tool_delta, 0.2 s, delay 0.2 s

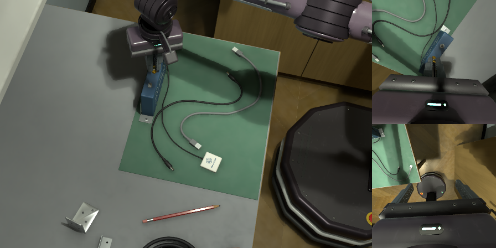R 237 782 907, 0 100 0, 26 0 97, 110. L -17 934 641, -2 100 0, -96 -2 -28, 8. Camera 1834, 5 88 47, 100 -6 0

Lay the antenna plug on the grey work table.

R500500500500500500500 L500500492499500504492
